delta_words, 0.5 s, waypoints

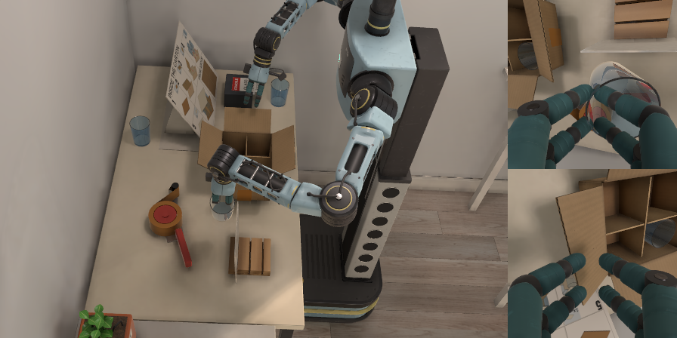R 72 1389 1471, -19 92 -33, -12 -36 -93, 12, tips 19 -14 131, 19 14 131, -19 14 131, -19 -14 131. L -11 1334 1025, 0 96 29, -8 29 -95, 0, tips 18 9 130, 19 -7 131, -19 -7 130, -19 9 130. Base. Camera 1609, 4 77 64, 100 -6 0

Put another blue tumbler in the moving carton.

R right 48 down 32 away 122 tipaway 12 cw 16 tipright 10t500500500i500500500m500500500r500500500 L right 42 up 26 away 125 tipnear 3 ccw 2 tipright 3t500480489i500529481m500527482r500472482 B500500500
